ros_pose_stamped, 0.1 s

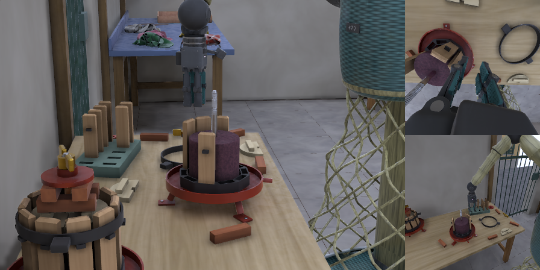R 722 -22 977, 1 1 -100, -64 -77 -1, 29. Base. Camera 1421 1436 1363, -42 -86 -29, -90 44 0
pose: {position: {x: 0.7223, y: -0.0225, z: 0.9767}, orientation: {x: -0.941, y: 0.340, z: -0.001, w: 0.004}}
gripper: {position: 0.0294}
base: {forward: 0.0000, left: 0.0000, turn_left: 0.000}

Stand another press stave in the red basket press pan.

pose: {position: {x: 0.7558, y: -0.0803, z: 0.9734}, orientation: {x: -0.943, y: 0.332, z: -0.003, w: 0.001}}
base: {forward: -0.0001, left: 0.0000, turn_left: 0.000}
